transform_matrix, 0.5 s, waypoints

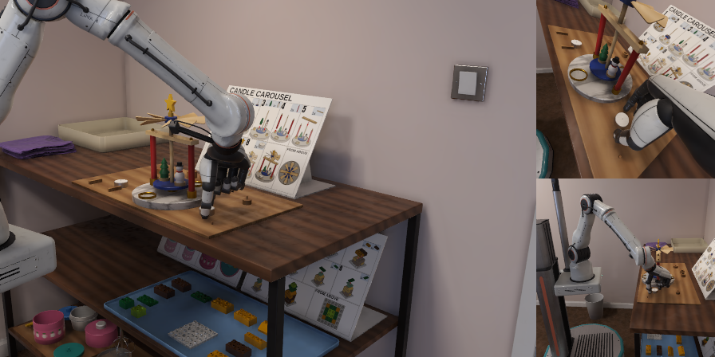R 511 -257 30, -7 17 -98, 88 47 2, 31, tips 21 30 176, 21 103 178, 9 62 105, -15 57 94, -30 55 85. Base. Camera -521 -1034 456, 83 49 -27, 51 -86 3
matrix: -0.469 0.880 -0.070 0.511 0.865 0.474 0.165 -0.257 0.179 0.017 -0.984 0.030; gripper: 0.031; thumb: 0.021 0.030 0.176; index: 0.021 0.103 0.178; middle: 0.009 0.062 0.105; ring: -0.015 0.057 0.094; little: -0.030 0.055 0.085
base: 0.000 0.000 0.000

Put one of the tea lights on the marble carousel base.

gripper: 0.019; thumb: 0.022 0.040 0.176; index: 0.022 0.096 0.178; little: -0.030 0.056 0.085
